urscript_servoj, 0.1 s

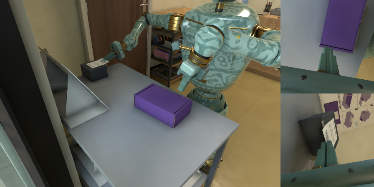R joints 114 109 -122 130 3 -35 7, 500 -483 84, 94 -12 -33, 33 -4 94, 1. L joints 111 26 -77 71 138 -112 -6, 627 110 184, 2 -32 -95, -100 0 -3, 0. Torso joints 191. Base. Camera 1149 375 534, -62 -55 -55, -67 75 0
servoj([1.9982, 1.8966, -2.1238, 2.2605, 0.0549, -0.6077, 0.1151]) # right
rq_move(252) # right
servoj([1.9344, 0.4564, -1.3391, 1.2437, 2.4065, -1.9557, -0.1123]) # left
rq_move(255) # left
set_torso([0.191])
set_base([0.000, 0.000, 0.0000])

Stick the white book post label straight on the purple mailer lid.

servoj([1.9987, 1.8916, -2.1261, 2.2565, 0.0563, -0.6082, 0.1167]) # right
rq_move(255) # right
servoj([1.9342, 0.4534, -1.3394, 1.2391, 2.4061, -1.9563, -0.1137]) # left
set_base([0.000, 0.000, -0.0002])
